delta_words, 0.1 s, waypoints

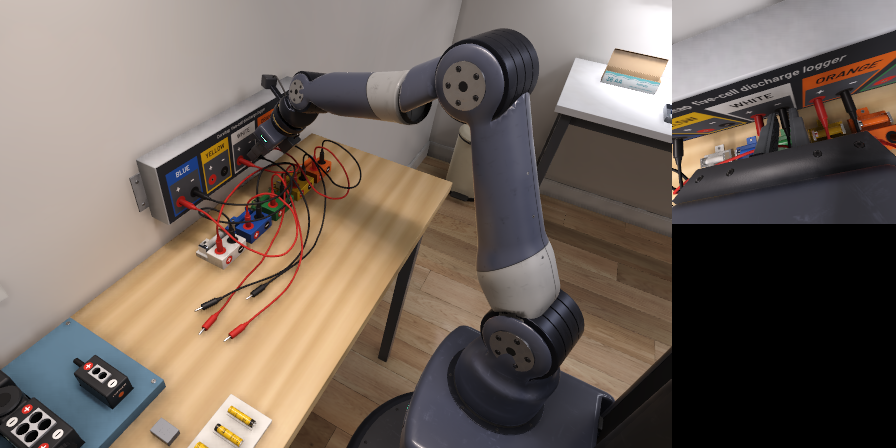R -137 505 802, -53 78 32, 50 -1 87, 17. Base. Camera 625, 4 66 75, 100 -7 0

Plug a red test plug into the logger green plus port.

R up 12 away 1 tipaway 0 B500500500
